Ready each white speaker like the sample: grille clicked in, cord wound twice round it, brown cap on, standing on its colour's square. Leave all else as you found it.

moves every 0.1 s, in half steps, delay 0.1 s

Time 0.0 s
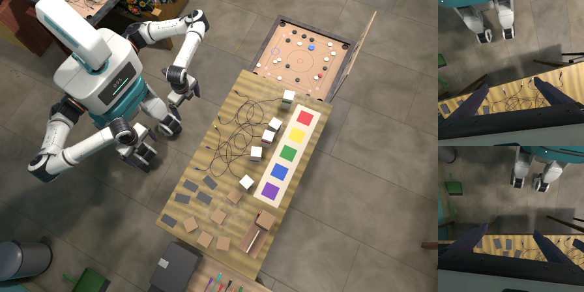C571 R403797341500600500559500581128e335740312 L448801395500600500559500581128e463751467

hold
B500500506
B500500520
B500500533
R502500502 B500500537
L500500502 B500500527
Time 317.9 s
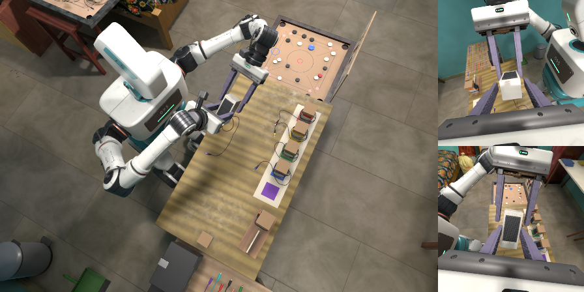C571 R492748365542575550576500435048e407732296 L497746371452566442423500564073e520756462

R500498498515528519500 L519464537495490492500
R500498500526546530500e487480509 L504484522491484489500
R498498502535560540500 L491496513489482487500
R498498500539570545500 L487502509489480487500
R500498498542574549500 L486502507489480487500
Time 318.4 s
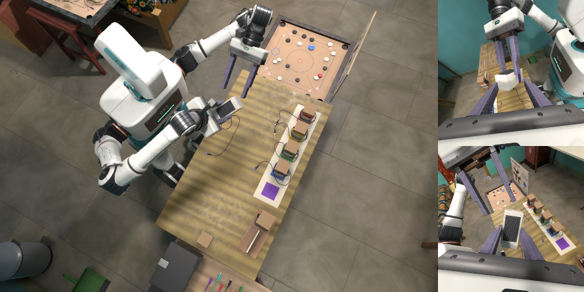C571 R492748365542575551541534415048e404729297 L499740378466565432416512553073e517755469

R500498500542576551500 L487502509487480487500
R500498500542576551500 L489500509489482489500
R500498500544576549500 L492500507493488492500
R500500498544576549500e479474516 L496500502496494496500
R500500498544576551500
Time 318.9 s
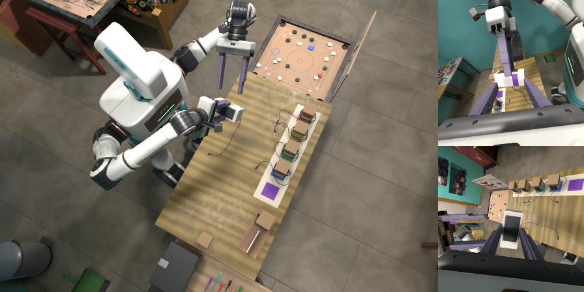C571 R492748365542575551457566438048e400723301 L496741380484561422411525538073e513758479

R498498502542576551500 L498500500500500500500
R500498502542576551500
R500498500540572547500
R500498498537566543500
R498500500531552536500 L500502496
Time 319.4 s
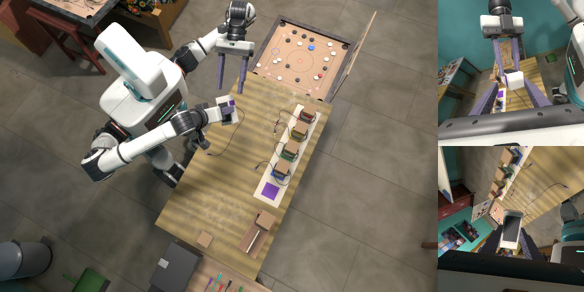C571 R492748365542575550410543511048e395716306 L496741380484561422411525538073e513758480

R500500500520536523500 L497508490
R500498500511520511500 L494520478e500500500
L493530464e502498496
L493530460
R500500498500500500500 L494524468
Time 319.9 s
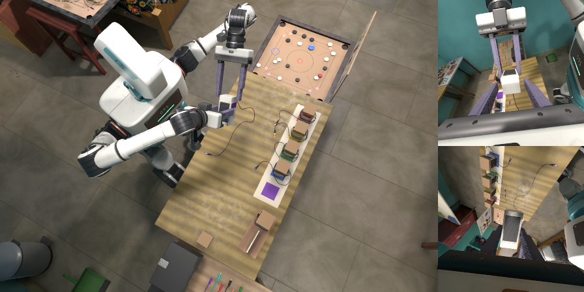C571 R492748365543575550411525538048e393714309 L495746374484561422411525538073e513758479

L495514480
R500498500
hold
hold
L500500500500500500460
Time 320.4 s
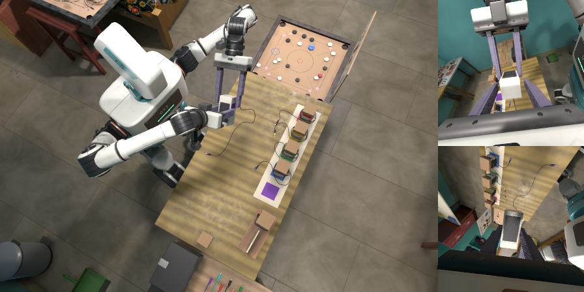C571 R492748365542575550411525538048e394714309 L494748370484561422411525538073e514758477

L500500500500500500460
L500500500500500500460
hold
hold
hold
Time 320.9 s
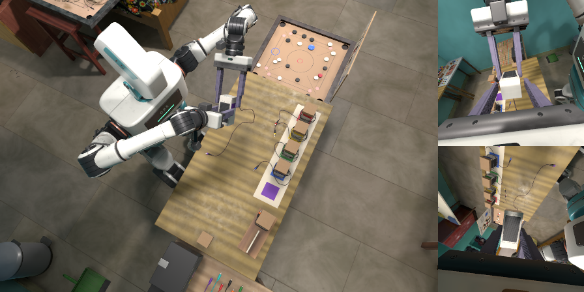C571 R492748365542575550411525538048e394714309 L494748370484561422411525538062e514758477

L500500500500500500460
L500500500500500500490
L500500500500500500490
L500500500500500500490
hold
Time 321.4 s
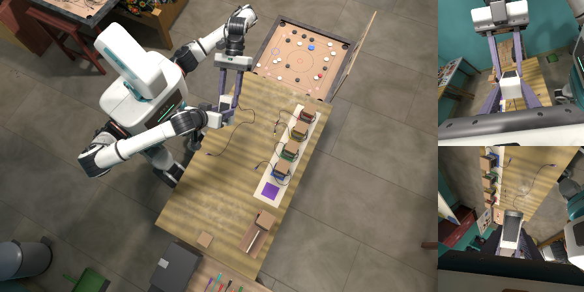C571 R492748365542575550411525538048e394714309 L494748370484561422411525538048e514758477

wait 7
R500498500500500500535
hold
hold
hold
R498500500
hold
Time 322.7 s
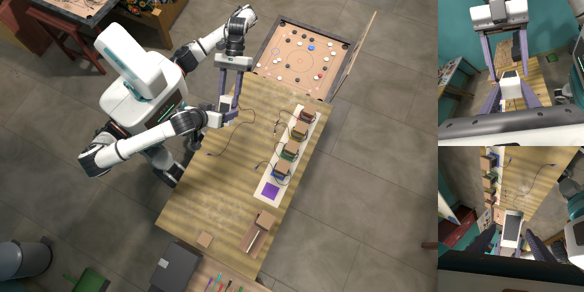C571 R492748365542575550411525538083e394714309 L494748370484561422411525538048e514758477

R496498494
R489494485502500498500
R474484470506498494500
R458472453509498489500
R445464438511500487500e426520451 L496492500500500502500
R439458430513498487500e420528452 L492482501500500506500
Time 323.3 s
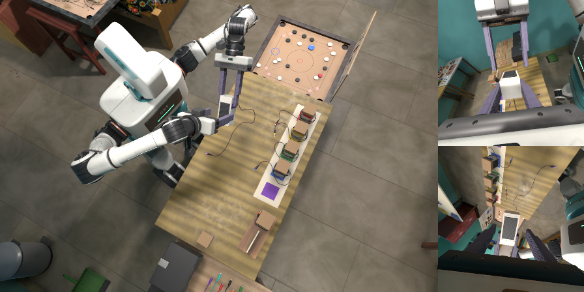C571 R485743357546570554412529538083e382717300 L494748370484561422411525538048e514758477

R435452433515498485500 L488462499499500512500
R431446439515498483500 L482438495497502518500
R430438445517498481500 L474416496498504524500
R428434449517498481500 L470402496496502528500
R428432451517498481500 L468398494496502532500e497458464
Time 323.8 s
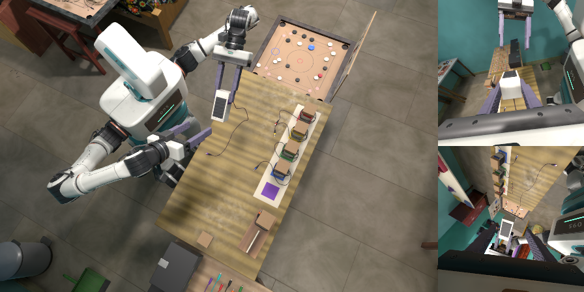C571 R467728339556552564417537542083e360729288 L489732370473557423409510539048e516750469

R428432453519496481500 L468396494496504532500e495456462
R428430451519496481500 L468396494496502532500e493458462
R428432449519498481500 L469396494496502532500e491460463
R431428455517498481500 L469396494496502532500e487460463
R437424458517498481500 L468394494494502532500e485460463
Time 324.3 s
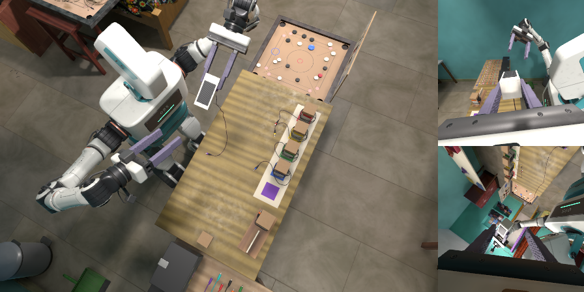C571 R449711327562531572424544547083e349738285 L481707368456546422410485542048e514740460

R452416467515498483500 L470394496494502532500e481460463
R470406478513498485500 L472394496496504532500e477458464
R485396491511498487500 L471394494496504532500
R496390498511498489500 L471394494496502532500
R500392502511498489500 L472398496496502532500
